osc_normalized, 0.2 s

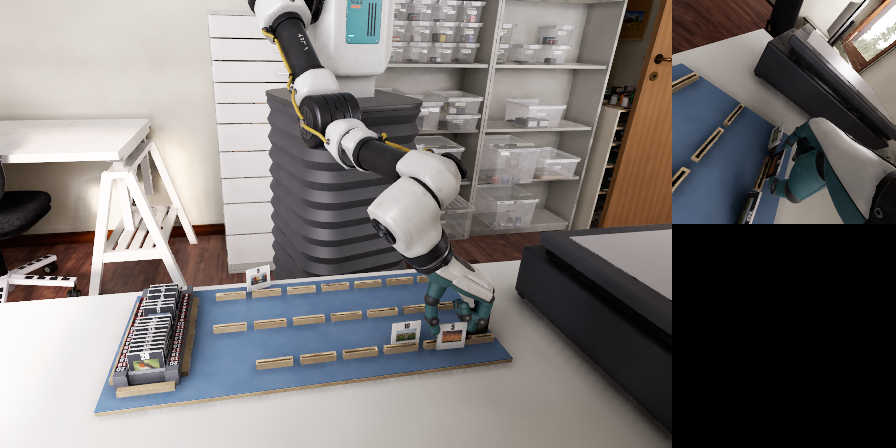R 580 -110 52, 0 0 -100, 30 95 0, 27, tips 15 17 124, 15 75 125, 7 43 73, -10 41 65, -22 39 59. Base. Camera 999 -535 460, -82 42 -39, 45 89 2

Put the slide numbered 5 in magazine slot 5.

[0.001, -0.002, 0.070, 0.000, 0.000, 0.000, 0.75, 0.001, 0.009, 0.000, 0.001, -0.008, 0.000, 0.000, 0.000, -0.006, 0.000, 0.000, -0.006, 0.006, 0.000, -0.009, 0.000, 0.000, 0.000]
